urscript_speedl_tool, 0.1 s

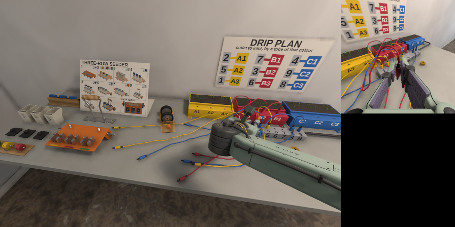R 306 379 418, 69 36 63, 68 -2 -74, 11. Base. Head 9 38. Camera 550, 0 62 79, 100 0 0

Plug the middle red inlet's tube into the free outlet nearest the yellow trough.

speedl(in_tool([0.094, 0.069, 0.236, 0.50, 0.82, -0.12]), a=5)
rq_move(255)
set_base([0.000, 0.000, 0.00])
set_head([0.00, 0.00])
